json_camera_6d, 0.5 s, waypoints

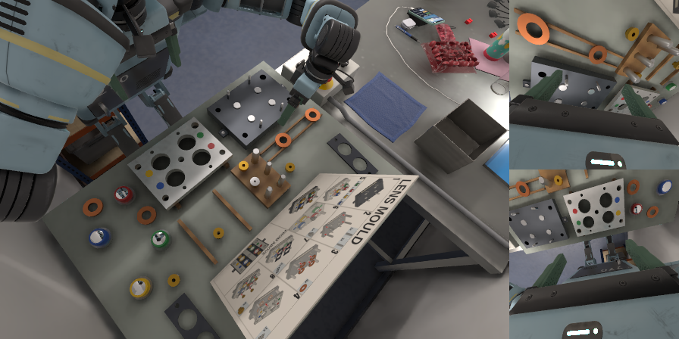R -196 -176 493, -7 39 92, -71 62 -32, 110. L 103 -163 723, -34 51 79, -50 61 -61, 110. Base. Camera 712, 6 -39 -92
{"right": {"position": [-0.196, -0.176, 0.493], "rotation": [0.698, 0.677, -0.233, -0.712, 0.625, -0.320], "gripper": 0.110}, "left": {"position": [0.103, -0.163, 0.723], "rotation": [0.796, 0.603, -0.047, -0.500, 0.612, -0.612], "gripper": 0.110}, "base": [0.000, 0.000, 0.000]}

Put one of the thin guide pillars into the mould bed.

{"right": {"position": [-0.196, -0.176, 0.493], "rotation": [0.698, 0.677, -0.233, -0.712, 0.625, -0.319], "gripper": 0.110}, "left": {"position": [0.083, -0.101, 0.682], "rotation": [0.703, 0.671, -0.235, -0.708, 0.633, -0.313], "gripper": 0.110}, "base": [0.000, 0.000, 0.000]}
